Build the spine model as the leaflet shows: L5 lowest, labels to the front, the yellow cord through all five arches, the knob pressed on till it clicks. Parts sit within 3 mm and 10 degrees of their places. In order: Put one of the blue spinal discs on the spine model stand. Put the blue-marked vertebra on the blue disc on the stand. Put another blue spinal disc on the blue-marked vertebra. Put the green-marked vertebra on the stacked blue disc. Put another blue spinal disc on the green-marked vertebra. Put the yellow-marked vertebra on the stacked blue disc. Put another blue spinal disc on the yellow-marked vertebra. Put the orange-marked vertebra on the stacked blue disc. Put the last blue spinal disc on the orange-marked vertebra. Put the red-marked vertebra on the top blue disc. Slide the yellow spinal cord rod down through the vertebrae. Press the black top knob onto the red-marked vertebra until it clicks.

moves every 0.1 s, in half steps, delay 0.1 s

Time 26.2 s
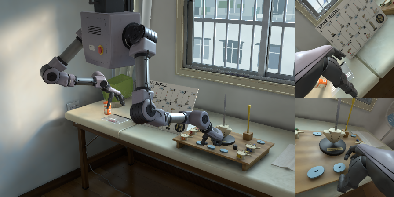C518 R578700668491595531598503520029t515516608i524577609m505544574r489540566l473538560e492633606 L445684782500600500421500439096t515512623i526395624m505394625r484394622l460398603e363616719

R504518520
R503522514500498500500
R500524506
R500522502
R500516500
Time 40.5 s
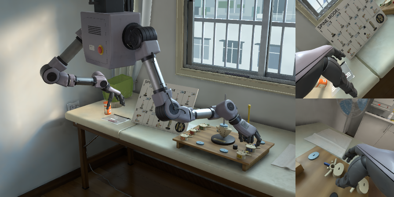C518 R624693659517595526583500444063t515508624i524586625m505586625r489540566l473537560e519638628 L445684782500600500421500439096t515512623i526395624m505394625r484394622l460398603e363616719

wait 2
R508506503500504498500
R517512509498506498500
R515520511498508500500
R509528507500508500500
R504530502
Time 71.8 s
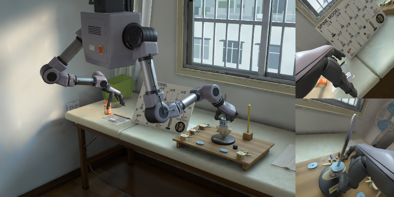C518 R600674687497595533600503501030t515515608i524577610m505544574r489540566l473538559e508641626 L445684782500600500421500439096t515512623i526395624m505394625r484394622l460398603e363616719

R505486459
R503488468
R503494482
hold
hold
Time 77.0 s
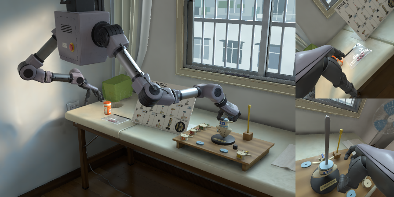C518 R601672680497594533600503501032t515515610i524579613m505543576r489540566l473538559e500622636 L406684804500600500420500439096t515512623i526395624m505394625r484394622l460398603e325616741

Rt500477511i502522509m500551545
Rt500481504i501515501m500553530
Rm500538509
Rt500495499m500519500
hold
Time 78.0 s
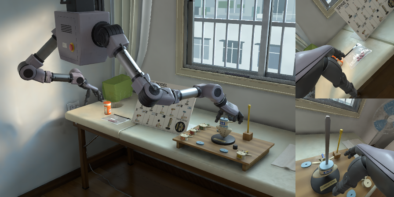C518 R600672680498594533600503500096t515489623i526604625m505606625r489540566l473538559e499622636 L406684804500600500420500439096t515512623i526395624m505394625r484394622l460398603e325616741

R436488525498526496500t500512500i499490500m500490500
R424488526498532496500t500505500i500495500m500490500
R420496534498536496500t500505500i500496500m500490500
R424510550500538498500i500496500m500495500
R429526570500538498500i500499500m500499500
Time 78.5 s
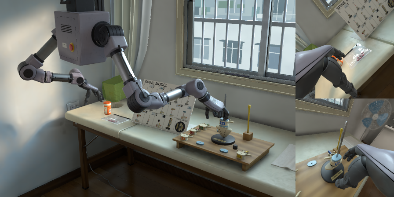C518 R582669689510595530596499472067t515506624i524588626m505588625r489540566l473538559e481634640 L406684804500600500421500439096t515512623i526395624m505394625r484394622l460398603e325616741

R442536583500536500500t501514500i500494500m500494500r500500499l500500499
R459542592500534500500t500501500i500499500m500498500r500499500l500500501
R474542598500532502500l500500501
R488544603500528502500m500501500r500500501
R500542598500526502500
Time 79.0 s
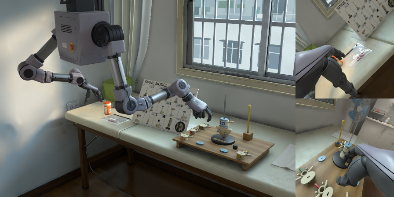C518 R570679712519595526582499443060t515510624i524585626m505585625r489540566l473538560e469645679 L406684804500600500421500439096t515512623i526395624m505394625r484394622l460398603e325616741

R509542590500524502500
R514538575500520500500
R513534557500514500500
R507528538500510500500
R502524522
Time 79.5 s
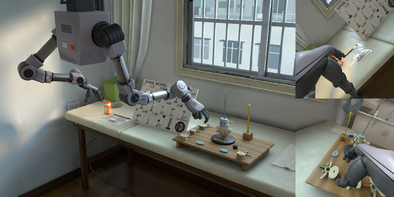C518 R573690732522595522570500429062t515509624i524585626m505585625r489540566l473538560e474640699 L406684804500600500421500439096t515512623i526395624m505394625r484394622l460398603e325616741

R499516508
R498508502
R500502500
hold
hold
hold
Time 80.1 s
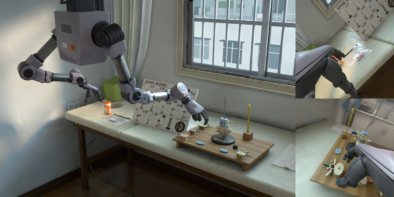C518 R573693734523595521569500428062t515509624i524585626m505585625r489540566l473538560e475640700 L406684804500600500420500439096t515512623i526395624m505394625r484394622l460398603e325616741

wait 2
R510506501
R518512503500498502500
R518520503
R514526501500498500500
R506530502
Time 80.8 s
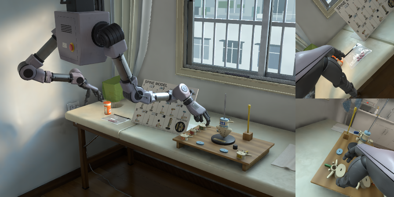C518 R576696735522595521570500428062t515509624i524585626m505585625r489540566l473538560e479638701 L406684804500600500420500439096t515512623i526395624m505394625r484394622l460398603e325616741

R500526502
R500518500
R500512500
R500508500
hold
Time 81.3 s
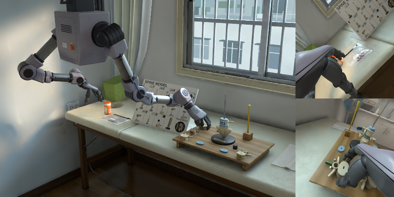C518 R577702735522595522570500429062t515509624i524585626m505585625r489540566l473538560e480638702 L406684804500600500420500439096t515512623i526395624m505394625r484394622l460398603e325616741

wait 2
Rt500504500i500497500m500497500
Rt500506500i500496500m500495500
Ri500496500m500495500
Rt500505500i500495500m500495500
Rt500504500i500495500m500495500
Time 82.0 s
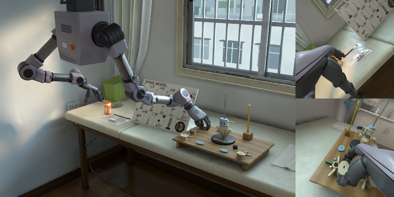C518 R577702735522595522570500429052t515514624i524581626m505580625r489540566l473538560e480638702 L406684804500600500420500439096t515512623i526395624m505394625r484394622l460398603e325616741

Rt500504500i500495500m500495500
Rt500504500i499495500m500495500
Rt500499500i499494500m500495500
Rt500502500i500499500m500499500
Rt501508499i500498499m500499499r500500498l500500498
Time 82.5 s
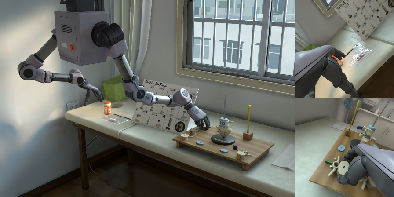C518 R577702735522595522570500429044t515515624i523574626m505574626r489540566l473538560e480638702 L406684804500600500420500439096t515512623i526395624m505394625r484394622l460398603e325616741

Rt501513498i500498499m500498499r500500497
Rt501511498i500496499r500500497l500500497
Ri500494500m500494499r500500497
Ri499493499r500500497l500500498
Rr500500497l500500498
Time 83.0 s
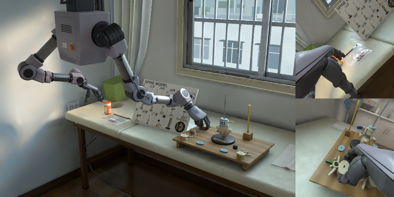C518 R577702735522595522570500429042t515518624i523575626m505575625r489540562l473538556e480638702 L406684804500600500420500439096t515512623i526395624m505394625r484394622l460398603e325616741

Rr500500497l500500498
hold
R500494500t500511499i500495500r500501497l500501498
R500482498
R500468494
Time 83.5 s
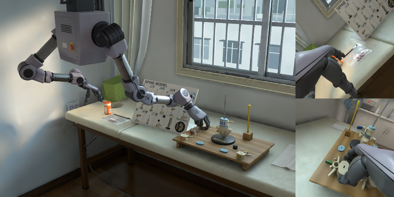C518 R577701735522595522570500429042t515518624i523574626m505574625r488541558l473538553e480638701 L406684804500600500420500439096t515512623i526395624m505394625r484394622l460398603e325616741

R501454490500498500500t501511499i500495499r500501499l500501498
R501440482
R502426472500498500500
R501418462500498500500
R502414456500498500500
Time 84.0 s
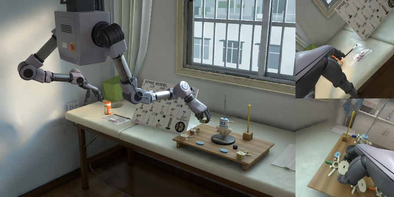C518 R577685730522595522571500430042t514518625i523574626m505574625r488542556l472540551e476641696 L406684804500600500420500439096t515512623i526395624m505394625r484394622l460398603e325616742

R502408450500498500500
R502408448498496500500
R502412446
R502412446500498500500
R502412446500498500500
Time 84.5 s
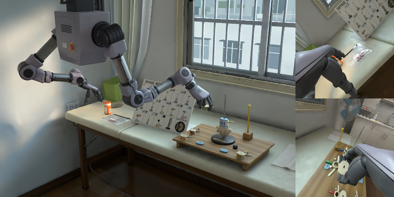C518 R577664718521595523573500431042t514518625i523574626m505574625r488542556l472540551e478642688 L406684804500600500420500439096t515512623i526395624m505394625r484394622l460398603e325616742

R501412442500496502500
R502420444
R502426448498498500500
R502436456
R501450464
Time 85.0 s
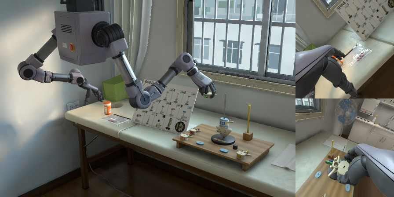C518 R577641703521595523575500433042t514518625i523574626m505574625r488542556l472540551e488639673 L406684804500600500420500439096t515512623i526395624m505394625r484394622l460398603e325616742

R502464474500498500500
R501478482
R499490490
R500496496t502511498r500501499l500501500
hold
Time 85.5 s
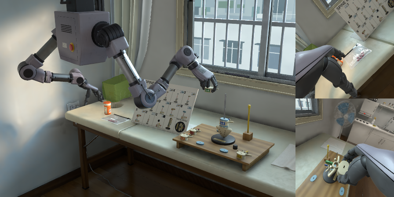C518 R577632696520595523575500434042t514518625i523574626m505574625r488542556l472540551e494636664 L406684804500600500420500439096t515512623i526395624m505394625r484394622l460398603e325616741

hold
hold
hold
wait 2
R518500499
R534500497
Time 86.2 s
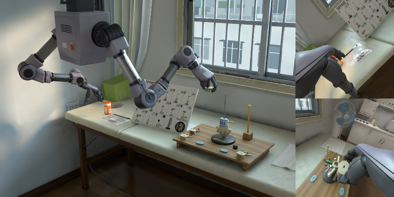C518 R577633696520595523575500434042t515518624i523575626m505574625r488543555l472540551e494636664 L406684804500600500420500439096t515512623i526395624m505394625r484394622l460398603e325616741

R546498494500502500500
R548500494
R550500496
R550500496
R548500496500502500500
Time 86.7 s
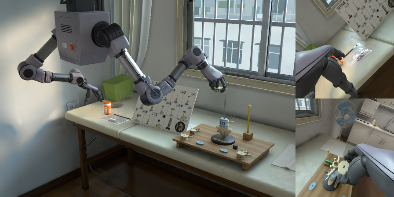C518 R590633695520595523575500434042t515518624i523575626m505574625r488543555l472540551e501632664 L406684804500600500420500439096t515512623i526395624m505394625r484394622l460398603e325616741

R542502497
R532502497
R518502497
R508504497
R502506500
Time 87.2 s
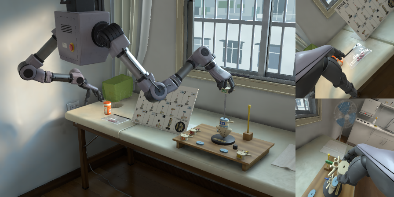C518 R598633694520595523574500433042t515518624i523575626m505574625r488543555l472540551e506628666 L406684804500600500420500439096t515512623i526395624m505394625r484394622l460398603e325616741

R500506502
R500506500
R500504500t500510499
R500504500
R500506500
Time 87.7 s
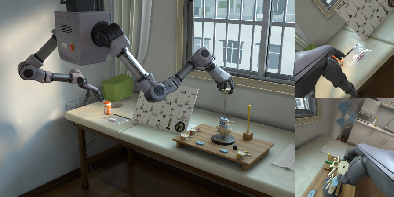C518 R598635694520595523574500433042t515518624i523575626m505574625r488543555l472540551e506628666 L406684804500600500420500439096t515512623i526395624m505394625r484394622l460398603e325616741

R500506500
hold
hold
hold
R500512500
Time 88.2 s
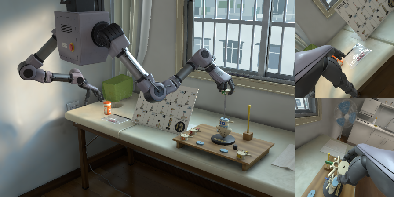C518 R598636694520595523574500433042t515518625i523575626m505574625r488543555l472540551e505629666 L406684804500600500420500439096t515512623i526395624m505394625r484394622l460398603e325616741

R500526500
R498540500
R500548500
R500556500
R500564500
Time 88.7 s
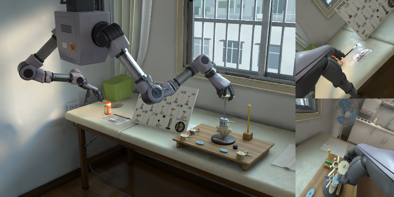C518 R598647694520595523574500433042t514518625i523575626m505574625r488543555l472540551e501632666 L406684804500600500420500439096t515512623i526395624m505394625r484394622l460398603e325616741

R500568500
R500568500
R500562500
R498556500
R500546500
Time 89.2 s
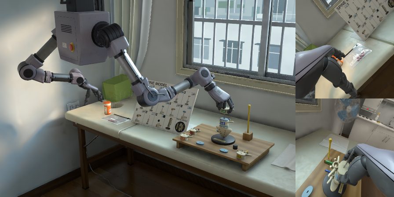C518 R598664694520595523574500433042t514518625i523575626m505574625r488543555l472540551e496635667 L406684804500600500420500439096t515512623i526395624m505394625r484394622l460398603e325616741

R500536500
R500522500
R500512500
R500506500
hold
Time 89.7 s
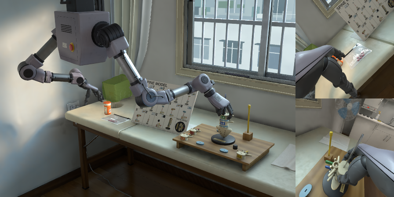C518 R598670694520595523574500433042t514518625i523575626m505574625r488543555l472540551e495636668 L406684804500600500421500439096t515512623i526395624m505394625r484394622l460398603e325616741

hold
Rt501505499i500498499m500498499
Rt499500500i500499500m500499500
Rt500499500i500501500m500501500
hold
Rt500499500i500501500m500501500
Rt500499500i500501500m500501500
Rt500495500i500505500m500506500r500500501
Rt500494500i501507500m500507500r500498505l500498504
Rt501496500r500499505l501497505
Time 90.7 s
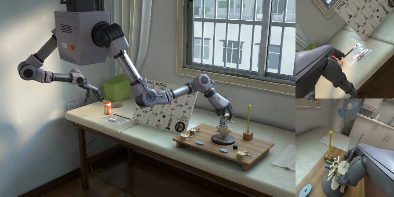C518 R598670694520595523574500433051t514513625i523579626m505580626r488543556l472540551e495636668 L406684804500600500420500439096t515512623i526395624m505394625r484394622l460398603e325616741

Ri500502500r500499505l501498506
R498498496r500499505l500499504
R491498491r500499505l500500503
R485496483r500499503
R478492476r500499502
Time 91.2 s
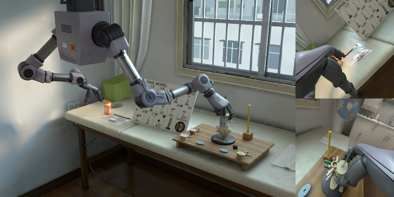C518 R597669692520595523574500433058t515510625i524583626m505583625r489540565l473538559e493636665 L406684804500600500420500439096t515512623i526395624m505394625r484394622l460398603e325616741

R473488468
R471484464
R469484466
R474486470
R482490481
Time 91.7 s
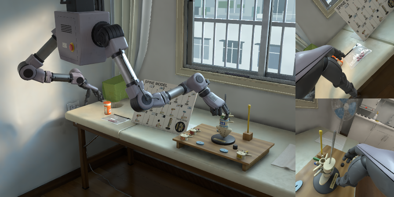C518 R589666683521595523574500433058t515510625i524583626m505583625r489540566l473538559e489635651 L406684804500600500420500439096t515512623i526395624m505394625r484394622l460398603e325616742

R493494493
hold
hold
R500500500
Ri500501500m500499500
Rt500495501i501507501m500488496
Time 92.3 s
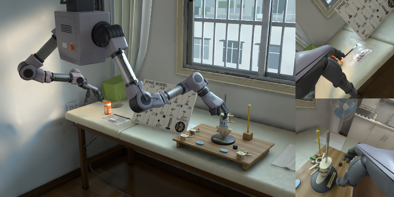C518 R588665682520595523574500433058t515510625i524583626m505583625r489540566l473538559e488635649 L406684804500600500420500439096t515512623i526395624m505394625r484394622l460398603e325616741

Rt500487501i502515501m500470480
Rt500481499i502518499m500465461
Rt500484497i501514498m500476460
hold
Rm500497490
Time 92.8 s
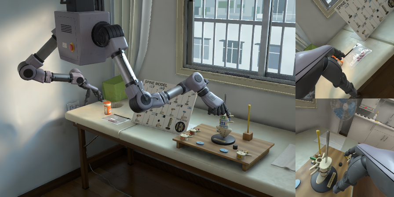C518 R588665682520595523574500433070t515490623i526605625m505544580r489540566l473538559e488635649 L406684804500600500420500439096t515512623i526395624m505394625r484394622l460398603e325616741

Rm500500494
Rt500499500
hold
R498504500500498500500t500509501i499495501
R488518499502492500500t500513501i499492501
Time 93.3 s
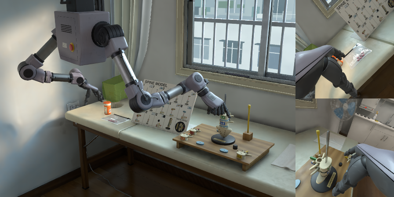C518 R588665683520595523574500433069t515490623i526604625m505544575r489540566l473538559e488635649 L406684804500600500420500439096t515512623i526395624m505394625r484394622l460398603e325616741

R480530496502484500500t500514501i499490501
R477534494502476502500t500511496i499490500
R478532496502468502500t500511491i499490496
R480528498502466500500t500510486i499490491
R482526495502466500500t500509488i499491487
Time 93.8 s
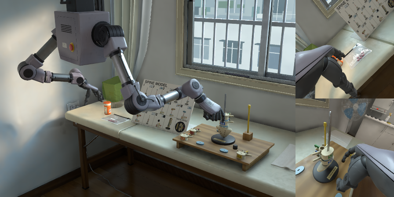C518 R582673682514595528588502453038t515512615i524585621m505544575r489540566l473538559e482633638 L406684804500600500420500439096t515512623i526395624m505394625r484394622l460398603e325616742

R482524495502466502500t500503493i499491488
R484522497502466502500t500503498i500496494
R484524497504466502500t500501500i500500501
R484524497504466500500t501507499i500495500m500500498r500501498l500500499
R484522495502466500500t500501500i500498499m500500499r500501500l500500501
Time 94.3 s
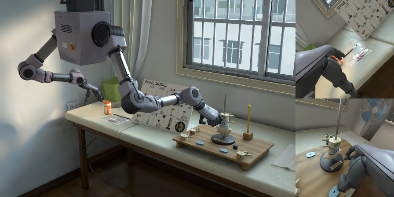C518 R578679682504594533598503479029t515517609i524578612m505544574r489540566l473538559e481628629 L406684804500600500420500439096t515512623i526395624m505394625r484394622l460398603e325616742

R484522497502466502500t500499500i500499498l500500501
R484524499504464502500m500500501r500500501
R484524497502466502500
R484526497502466502500
R486526497502466502500
